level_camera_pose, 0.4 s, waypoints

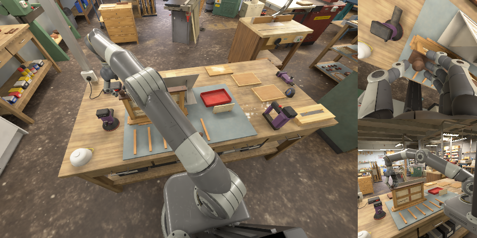R -349 546 615, 0 100 0, 80 0 60, 39, tips 0 -32 176, 30 30 178, 0 30 178, -30 30 178. Base. Head -11 53. Camera 847, 0 80 60, 100 0 0
R413637404500600500580500560039t500500500i500500500m500500500r500500500 B500500500 E500500

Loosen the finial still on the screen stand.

R413636404500600500598500480040t500499500m500501501 B500500499
